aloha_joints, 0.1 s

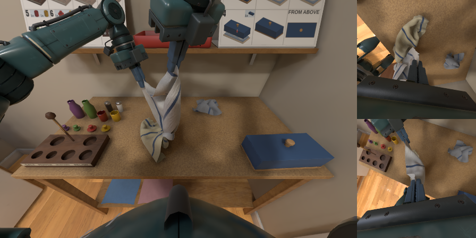R joints 145 22 -104 101 -57 70 -139, 402 12 423, 37 27 -89, 58 -82 0, 2. L joints 103 27 -83 63 111 -101 97, 549 138 309, -9 -27 -96, 83 -55 8, 2. Torso joints 336. Base. Head 0 41. Camera 114 0 511, 75 0 -66, 0 -100 0
[1.804, 0.471, -1.447, 1.094, 1.933, -1.763, 1.690, 0.02, 2.524, 0.381, -1.807, 1.758, -0.986, 1.215, -2.428, 0.02, 0.336, 0.000, 0.000, 0.000, 0.001, 0.722]

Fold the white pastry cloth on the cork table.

[1.852, 0.415, -1.474, 1.068, 1.850, -1.780, 1.614, 0.00, 2.534, 0.411, -1.817, 1.826, -1.010, 1.185, -2.377, 0.00, 0.336, 0.000, 0.000, 0.000, 0.001, 0.722]
